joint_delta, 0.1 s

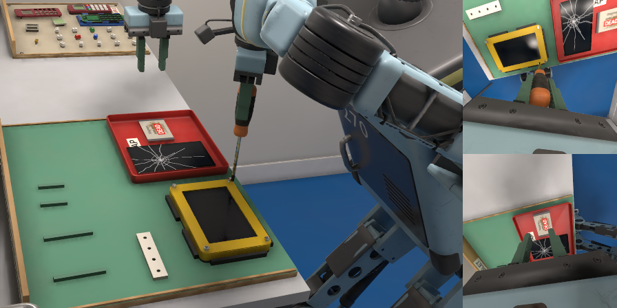R joints 114 74 -72 118 -84 104 -45, 417 -374 162, -2 -1 -100, -100 -1 2, 34. L joints 143 -1 -90 104 113 -84 78, 327 -88 205, 0 0 -100, -43 -90 0, 29. Torso joints 387. Base. Camera 758 813 708, -36 -78 -52, -93 35 13

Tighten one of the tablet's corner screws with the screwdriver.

R500501500500500500499500 L500474502475500498503471 B500500500
